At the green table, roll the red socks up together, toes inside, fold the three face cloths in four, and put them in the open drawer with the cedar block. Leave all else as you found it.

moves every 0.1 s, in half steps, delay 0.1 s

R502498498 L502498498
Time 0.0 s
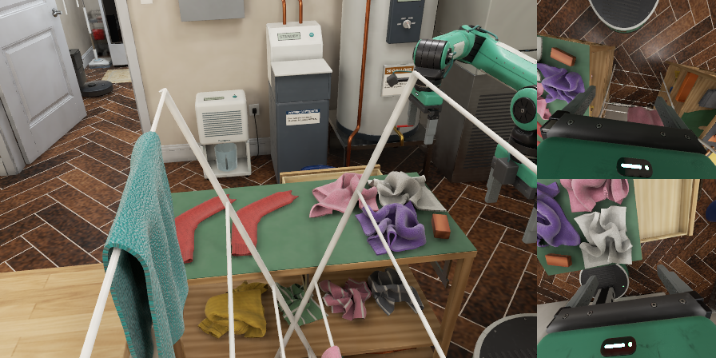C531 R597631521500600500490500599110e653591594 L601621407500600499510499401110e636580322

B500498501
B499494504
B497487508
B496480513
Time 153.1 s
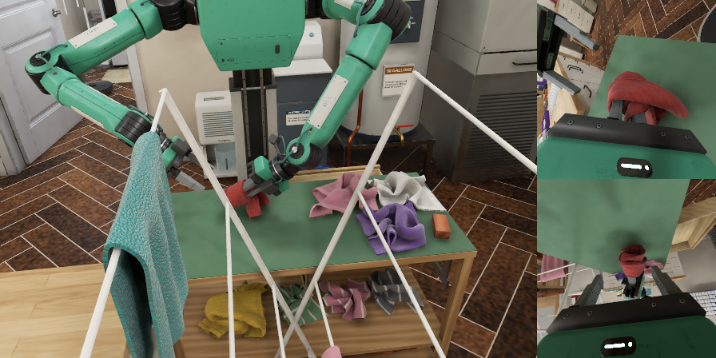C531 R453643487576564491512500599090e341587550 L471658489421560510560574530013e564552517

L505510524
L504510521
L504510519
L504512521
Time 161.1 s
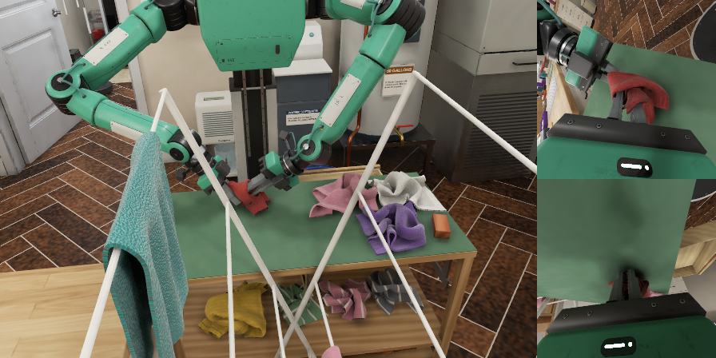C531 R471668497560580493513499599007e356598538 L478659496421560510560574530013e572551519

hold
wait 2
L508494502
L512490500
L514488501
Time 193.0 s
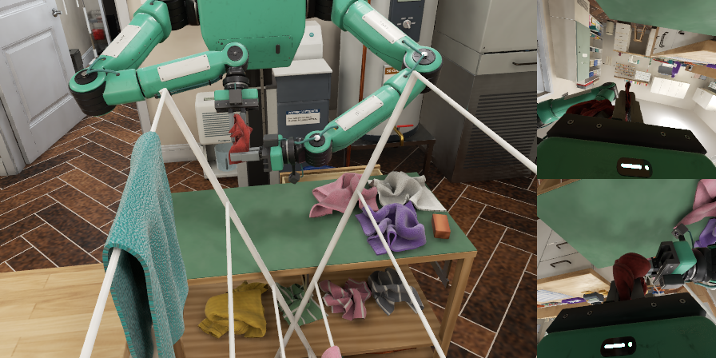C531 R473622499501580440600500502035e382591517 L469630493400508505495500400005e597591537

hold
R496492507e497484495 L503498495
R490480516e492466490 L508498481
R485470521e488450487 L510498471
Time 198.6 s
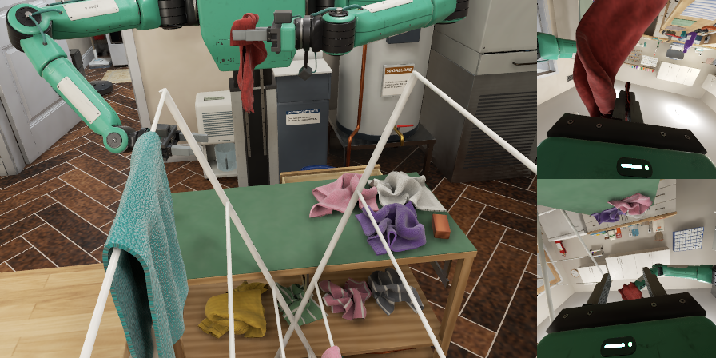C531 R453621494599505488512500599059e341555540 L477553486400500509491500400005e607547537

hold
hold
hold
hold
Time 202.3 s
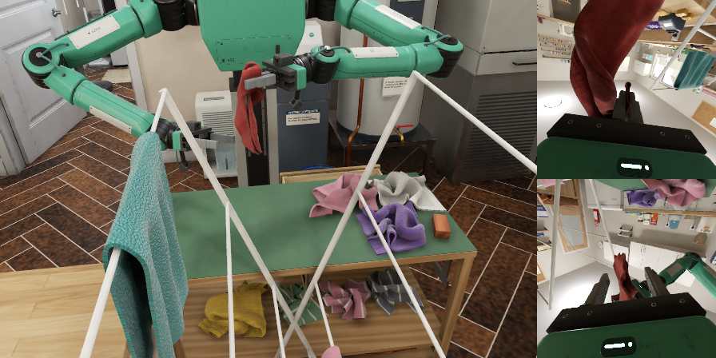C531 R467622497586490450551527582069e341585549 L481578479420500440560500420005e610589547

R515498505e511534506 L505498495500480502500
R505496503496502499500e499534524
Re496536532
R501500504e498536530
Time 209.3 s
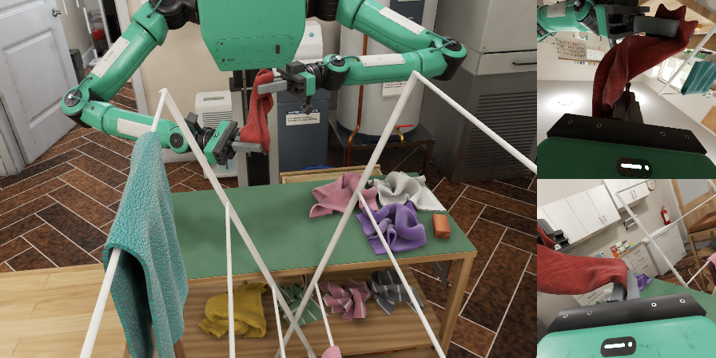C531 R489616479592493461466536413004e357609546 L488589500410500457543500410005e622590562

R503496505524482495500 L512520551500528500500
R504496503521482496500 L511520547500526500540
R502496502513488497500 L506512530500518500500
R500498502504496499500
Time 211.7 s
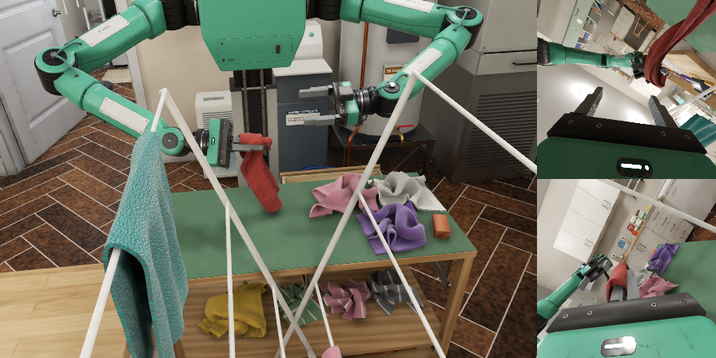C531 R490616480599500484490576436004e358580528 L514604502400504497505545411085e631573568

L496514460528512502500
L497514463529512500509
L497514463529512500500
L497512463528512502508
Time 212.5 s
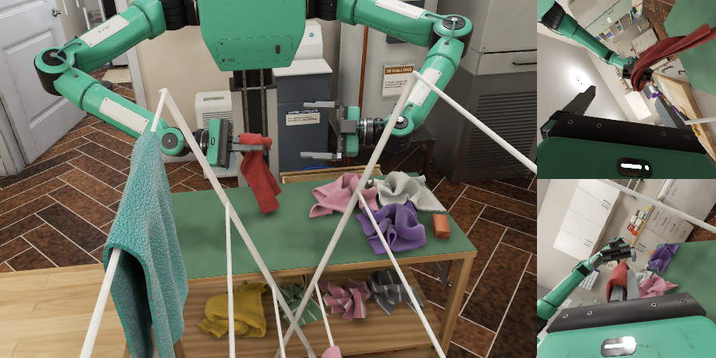C531 R490616480599500484490576436004e358580528 L513611484401499515490579440110e616574547

L486512481527500495500
L486512481529500496500
L486512479530500494500
L488512479527500495500
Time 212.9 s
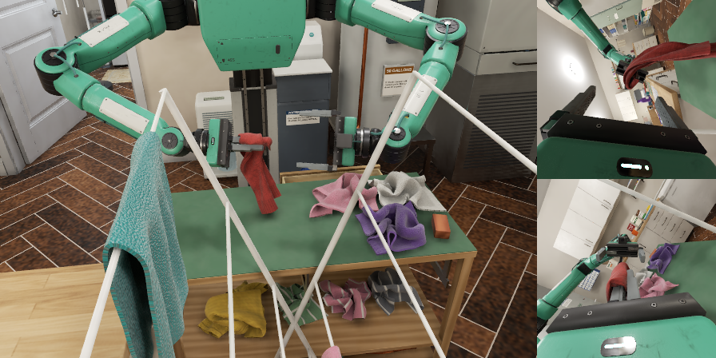C531 R490616480599500484490576436004e358580528 L510614479401500516493591459110e610574542

L492508488517500497500
hold
hold
hold
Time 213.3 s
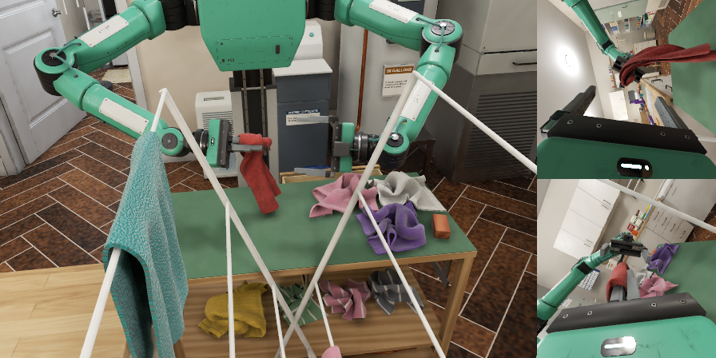C531 R490616480599500484490576436004e358580528 L509615478401500516494594466110e608575541

L500498502
hold
L498498502
hold
hold
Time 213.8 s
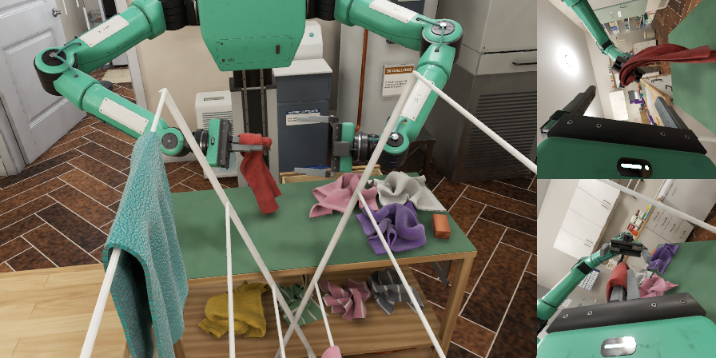C531 R490616480599500484490576436004e358580528 L509615477401500516494594466110e608575540

hold
L500498502
hold
hold
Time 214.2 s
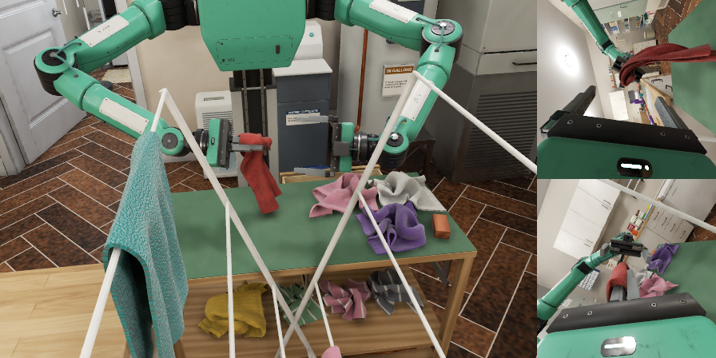C531 R490616480599500484490576436004e358580528 L509615477401500516494594466110e608575540

hold
R499496504506500491500 L491492504500500492500
R499494504510498484500 L482488507497500485500
R499492504512498480500 L478484506495500483500
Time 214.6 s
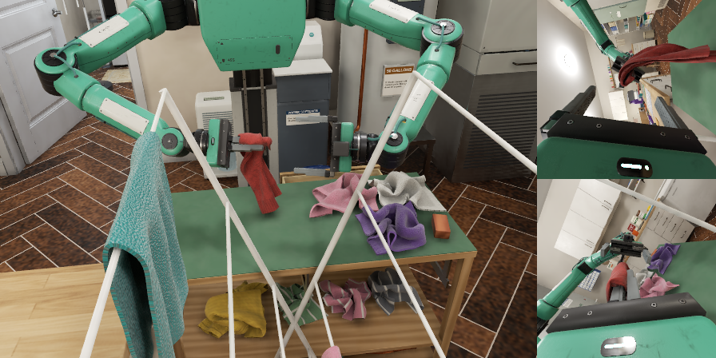C531 R490615481599496484493579438004e358582528 L508615478401504516498594466110e609572540

R500494502513498478500e513520497 L478486506498500481500
R500494502513498478500 L480484506498500481500
R500494502512498480500 L478486506497500483500
L465496509498500489500
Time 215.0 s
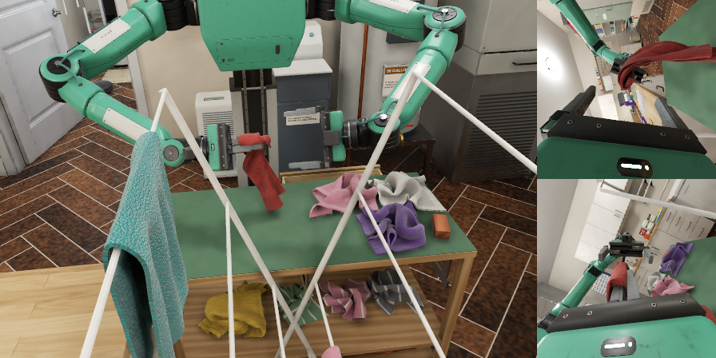C531 R490614480597482485507584446004e360587528 L503612478403517515511593464110e608563538

R500498502503500496500 L453506511
R500496502 L445510511
L445512511
L445510511
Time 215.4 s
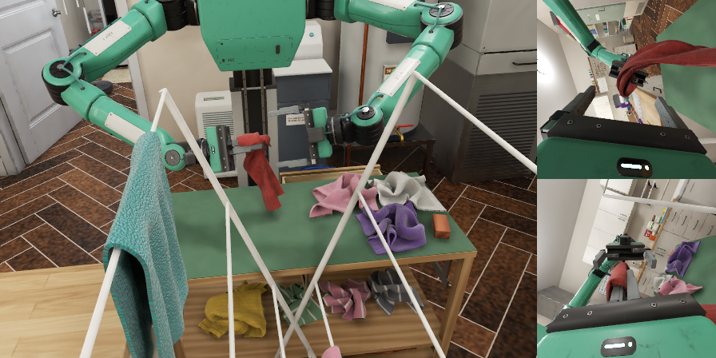C531 R490614481597480485510585448004e361587528 L493613480403521515514592463110e603565534

L447510511
L447510511
L451510510
L470506508
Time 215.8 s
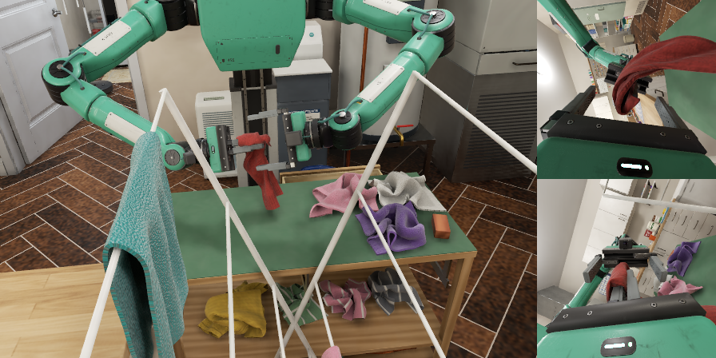C531 R490614481597480485509585448004e361587528 L481616482403520515514592463110e597567531

hold
hold
hold
hold
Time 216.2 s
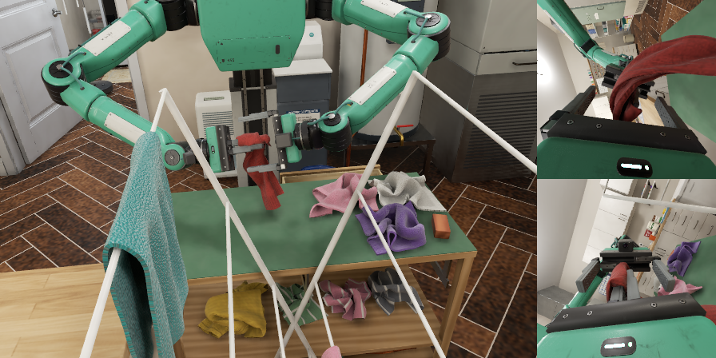C531 R490614481597480485509585448004e361587528 L478617482403520515514592463110e596568530

L500498502
hold
L502498502
hold
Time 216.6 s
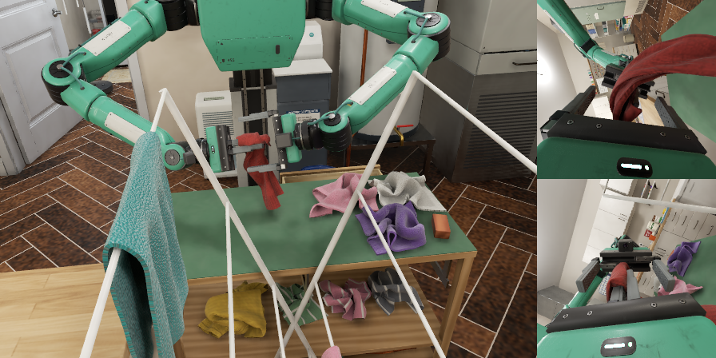C531 R490614480597480485509585448004e361587528 L478617482403520515514592463110e596568530

hold
hold
R502498502502500498500 L501498504481504502497
R502498502507498497500 L501498504464508505494
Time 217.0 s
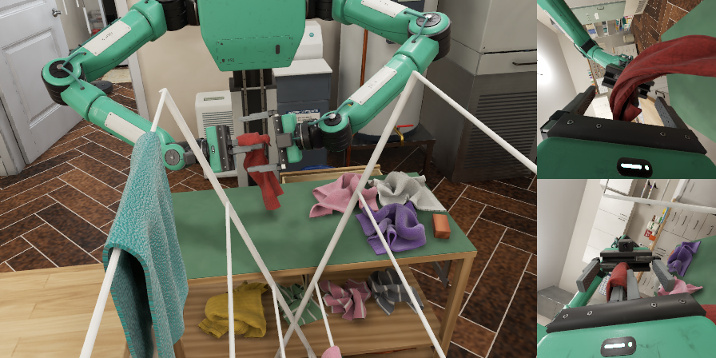C531 R490614480597479484510585448004e361587528 L479617482403521515513590458110e597568531

R502498502509498498500 L500498502458508508500
R502498502508498500500 L500498500458508508491
R500498502506498499500 L502498502458508508500
R500498502506498499500 L502498502458508508497
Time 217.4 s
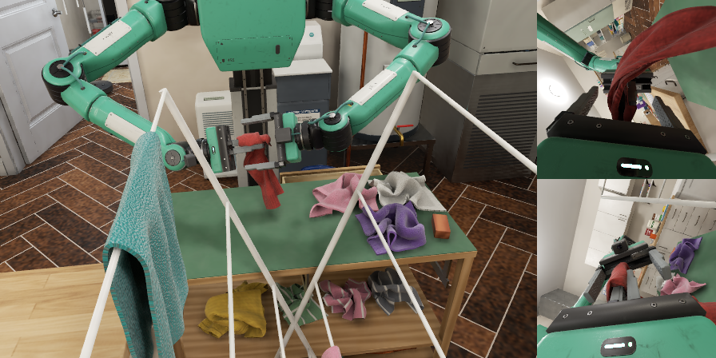C531 R490614480597479485511588453004e361587528 L478617482403520515504572431101e598573532

R500500502508498500500 L502498502458508506500
R501500504509498498500 L502498502458508506497
R501498504509500498500 L500496502458510508500
R502498502506500499500 L499498504458510508497
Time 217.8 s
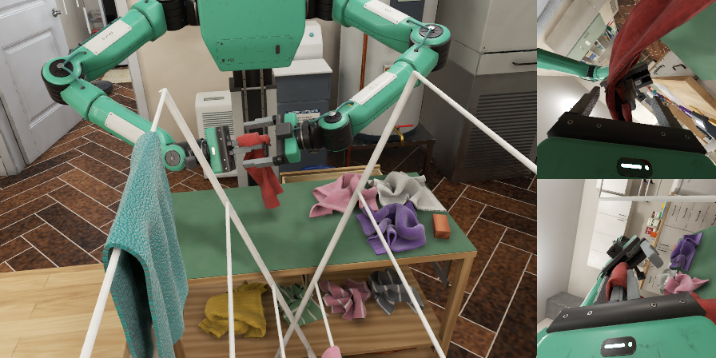C531 R490614481597479484513590459004e361587528 L479617482403520515496546412095e598576533

R500498502506498499500 L500498502458508506500
R500498502508498500500 L502498502458508506497
R502498502508498500500 L502498502458508508500
R502498502507498497500 L502498502458508508497
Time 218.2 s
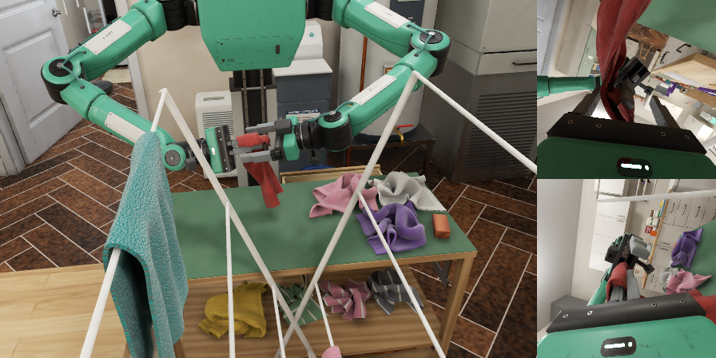C531 R490614481597480485514592464004e361586527 L479617482403520515488515402089e599580535

R500498502507498497500 L502498502458508506500
R500498502508498500500 L500498502458508506497
R500496502508498500500 L499498504458508508500
R502498502509498498500 L499498504458510508497
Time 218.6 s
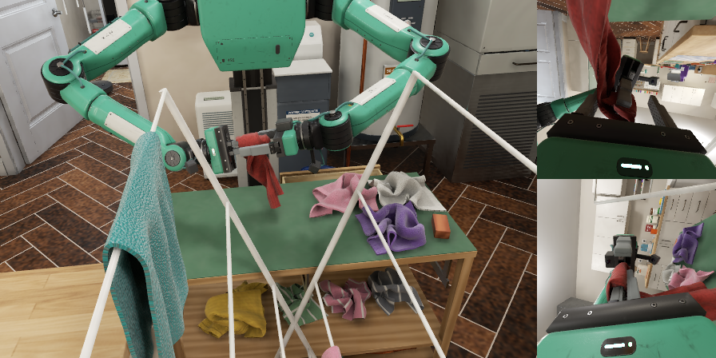C531 R490614480597480485515594469004e361585527 L478617482403521515481483403083e599584536

R501498504509498498500 L502498502458510506500
R501498504506498499500 L502500502458508506497
R500498502506498499500 L500498502458508508500
R502498502508498500500 L500498502458508508497
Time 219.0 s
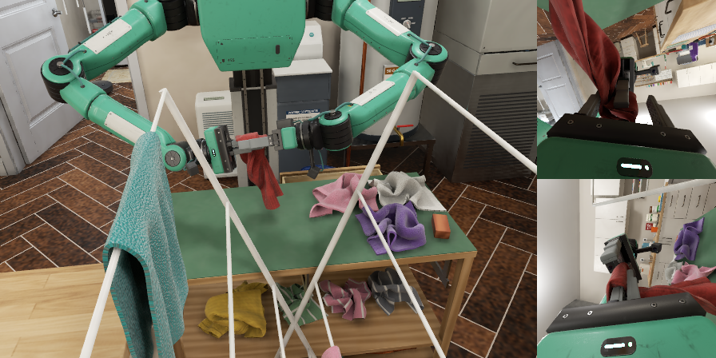C531 R490614481597479485516595475004e361585527 L479617482403521515476452415077e599588537

R502498502508498500500 L500498502458508508500
R502498502506500499500 L502496502462508506500
R500498502504500499500 L502498502477506503500
hold
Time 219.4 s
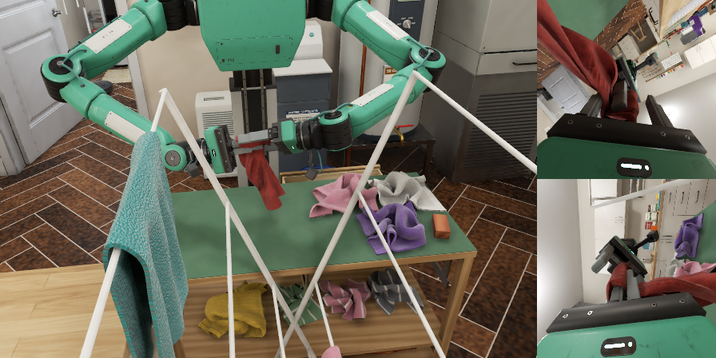C531 R490614480597480484517596479004e361584527 L479617482403521515475431432074e598591538

hold
hold
hold
hold
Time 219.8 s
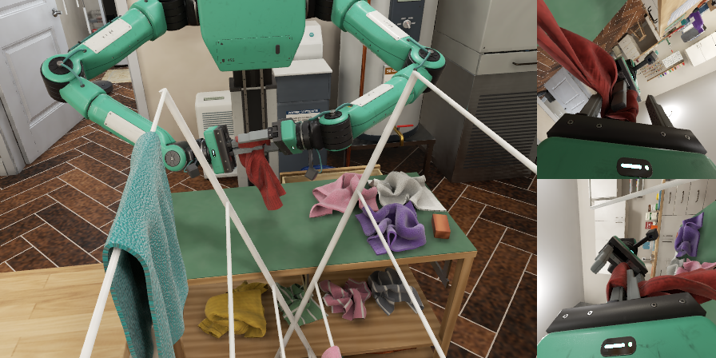C531 R490614480597479485517596479004e361584527 L479617482403521516474431432074e598591538

R501498504513498499500 L499500504485502503497
R501498504526494495500 L497500504473506505500
R500498502530492494500 L495498503468506506500
R500498502529494496500 L495498503468506506500
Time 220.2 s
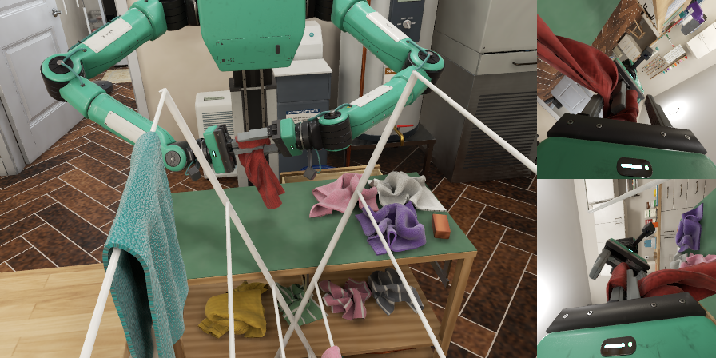C531 R490614481597479485520598495004e362583526 L478617482403520515474420445071e597594539

R502498502529494496500 L497500504466506505500
R502498502529494496500 L497498504466506505496
R502498502529494496500 L497500504468506506500
R501498504529494496500 L498498502468506506500
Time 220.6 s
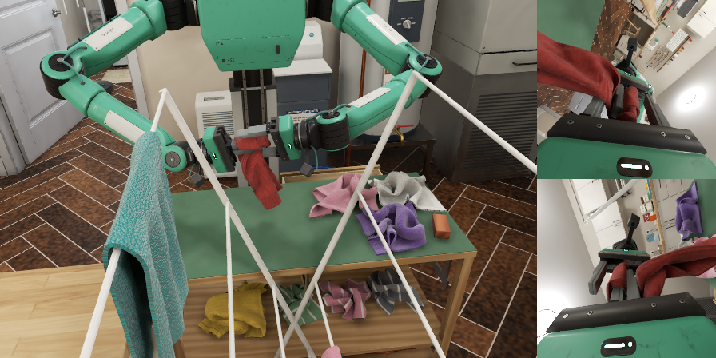C531 R490614480597479484523596517004e362581525 L477617483403520515476408468067e596597540

R502498502529494496500 L498498502469506504500
R500498502529494496500 L497498504469506504496
R500498502529492496500 L497498504468508506500
R501498504529492496500 L500498502468508506500
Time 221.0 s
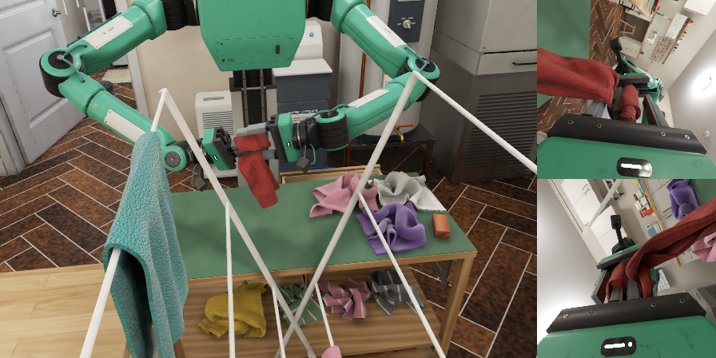C531 R490614480597479485525589539004e363579524 L476617483403521515478403492063e595599541

R502498502530494494500e510486490 L502498500468506506500e494506501
R502498502530494494500 L502498502468506506496
R502500502529494496500 L502498502466506505500
R499500504531494496500 L500496502468506506500
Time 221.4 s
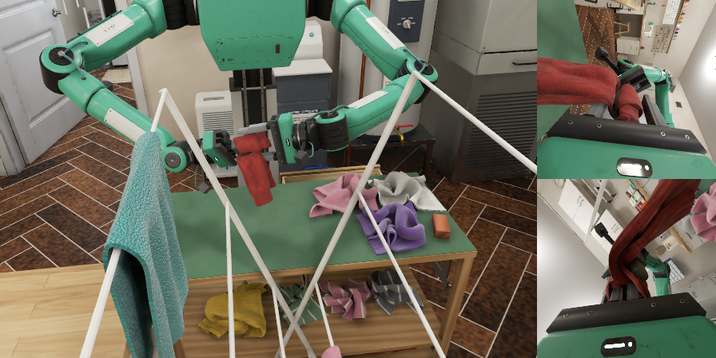C531 R490614480597479485526576559004e364577522 L477617483403521515482403517059e595601541

R499498504529494496500 L500496502468506506500
R500498502527494495500 L500498502471506504500
R502498502517496497500 L500498502481504502500
hold
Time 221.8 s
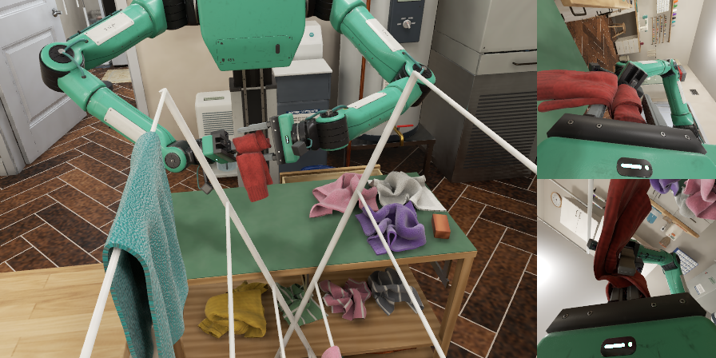C531 R490614481597479485525563573004e365575522 L476617483403521515486408537059e594603542

hold
hold
hold
hold
R500498502519496498500 L502498502496500501500
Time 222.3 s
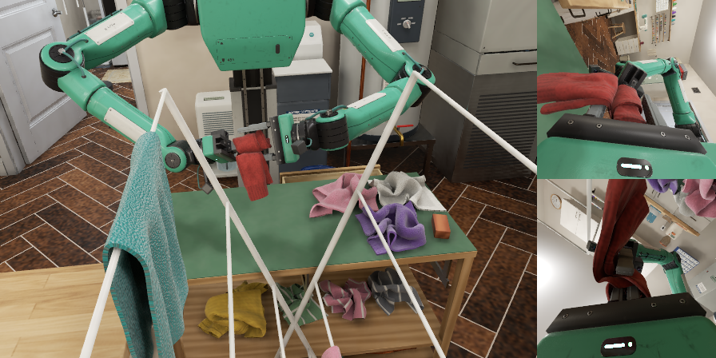C531 R490614481597479485525563573004e365575522 L476617483403521515486408537059e594603542

R500498502538492494500 L502498502491502502500
R502498502544490493500 L502498502489502502500
R502500502546490493500 L500498502489502502500
R500498502546490493500 L499498504491502502500
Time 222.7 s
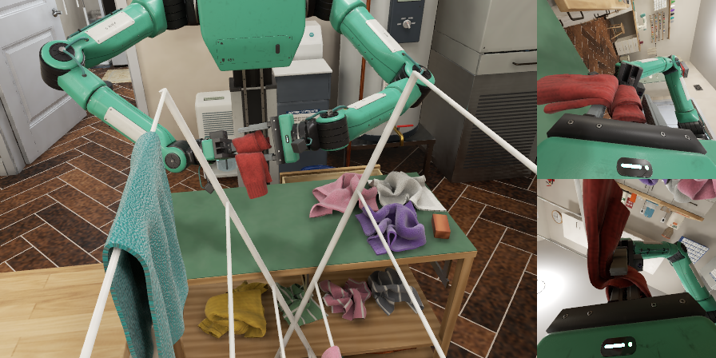C531 R490614481597479485523541589004e366573520 L477617483403521515487410542059e594604542

R500498502544492493500 L501498504491502502500
R502498502544492495500 L501498504489502502500
R502498502544490495500 L502498502489502502503
R500498502544490493500e513482488 L500498502489502502500
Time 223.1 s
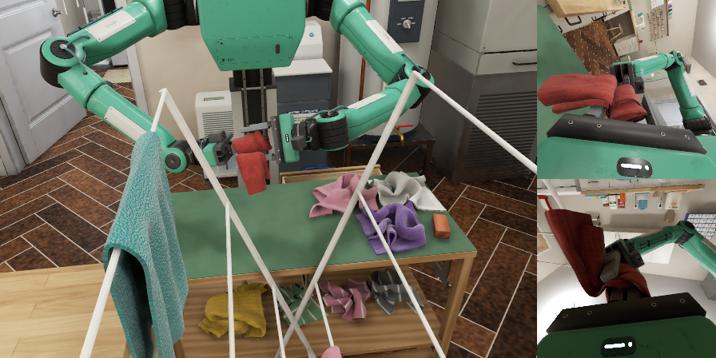C531 R490614480597479484517508598004e367571519 L477617483403520515489413549059e593605543

R500498502544490493500 L500498502492502500500
R502498502544490493500 L500498502492502500500
R502498502544490493500 L500496502489502502500
R499500504544490495500 L502498502489502502500
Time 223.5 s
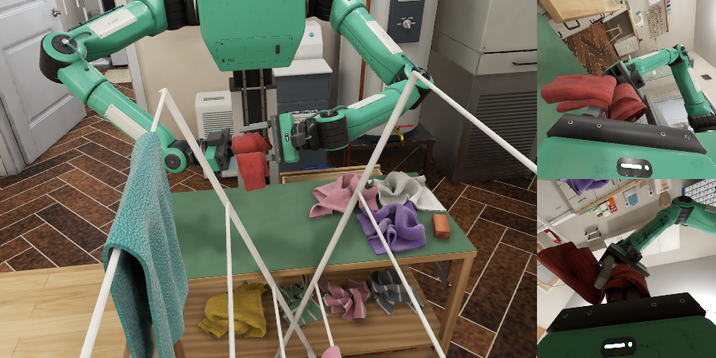C531 R490614480597479485509474596004e369568518 L477617483403521515491417555062e593605543

R499498504544492495500 L502498502489502502500
R502498502544492493500e502508500 L500498502491502502500
R502498502544490493500 L500496502491502502500
R500498502544490493500 L500498502489502502500
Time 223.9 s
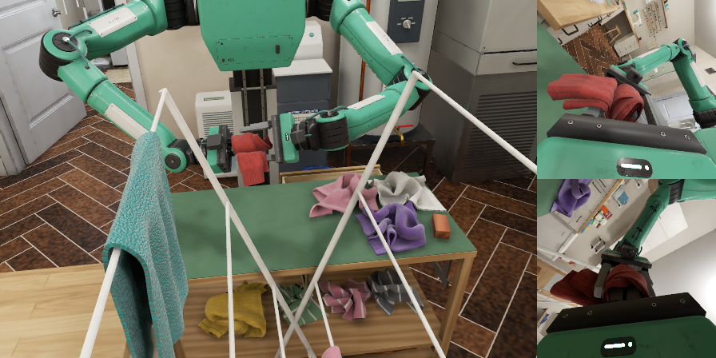C531 R490614481597479485501443582004e369568517 L477617483403520515493421561062e593606543

R502498502544490493500 L502498502489502502500
R502500502544490495500 L502498502491502502500
R502498502546490495500e502502498 L501498504490502500500
R500498502544490493500 L499498504490502500500
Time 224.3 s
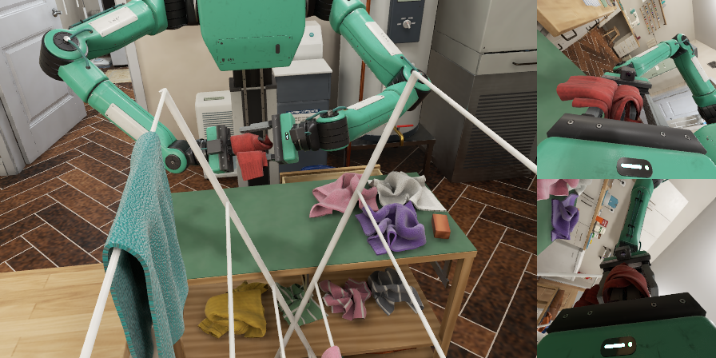C531 R490614480597480485492419559004e369566517 L477617483403520515495425566062e592607544

R499498504544490493500e500512502 L500498502489502502500
R502498502544492493500e495514505 L500498502491502502500
R500498502544492493500 L502498502491502502500
R500498502544490493500 L502498502489502502500
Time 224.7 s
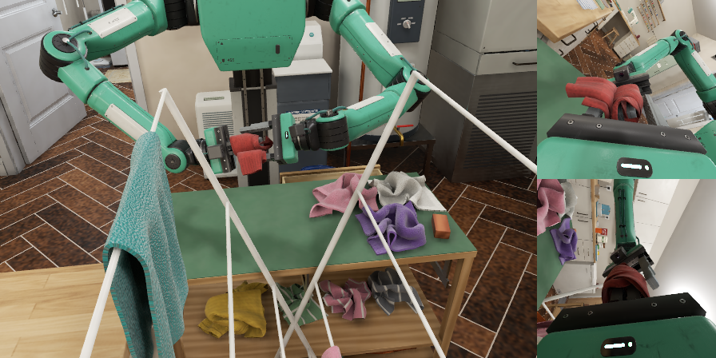C531 R490614480597479484484405528004e368568518 L476617483403520515497430572062e592608544

R502498502544490495500 L502498502489502502500
R502498502546490495500 L502498502491502502500
R501498504542490494500e497510504 L500498502492502500500
R501498504526494495500
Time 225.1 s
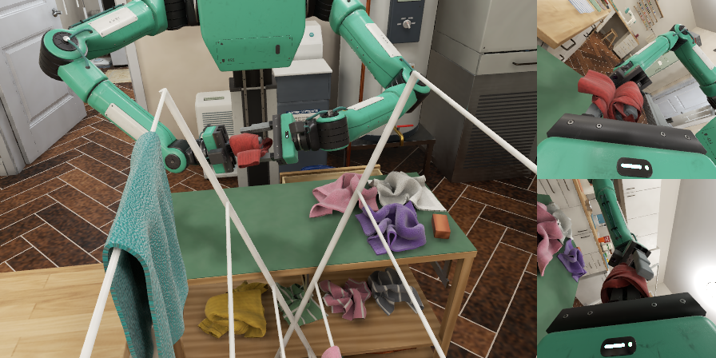C531 R490614480597480485478403494004e369567517 L477617483403520516499436577062e592608544

hold
hold
hold
hold
